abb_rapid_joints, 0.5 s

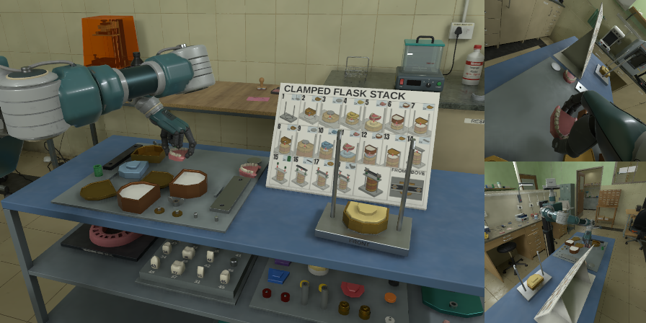R joints 91 27 -109 87 72 -103 147, 568 -155 916, 0 -1 -100, 7 -100 1, 50, tips 15 12 124, 23 77 126, 6 77 125, -10 41 57, -21 41 52. Torso joints 710. Base. Camera -450 -696 1397, 86 29 -41, 31 -95 -2
MoveAbsJ [91.5,26.8,-109.0,87.2,71.7,-103.3,146.6], vmax, fine, tool0;
g_MoveTo 50.0;
Set_thumb [15.0,12.4,124.4];
Set_index [23.4,77.3,125.6];
Set_middle [5.9,77.5,125.0];
Set_ring [-10.1,41.4,56.9];
Set_little [-21.4,40.7,51.7];
Set_torso [709.8];
Set_base [0.0,0.0,0.0];

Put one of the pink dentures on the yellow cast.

MoveAbsJ [103.0,46.3,-111.5,105.4,67.2,-101.1,130.2], vmax, fine, tool0;
g_MoveTo 35.6;
Set_thumb [15.8,31.2,121.6];
Set_index [22.6,67.8,124.4];
Set_middle [5.6,68.8,123.0];
Set_ring [-10.5,41.7,56.6];
Set_little [-21.1,40.9,51.4];
Set_torso [707.1];
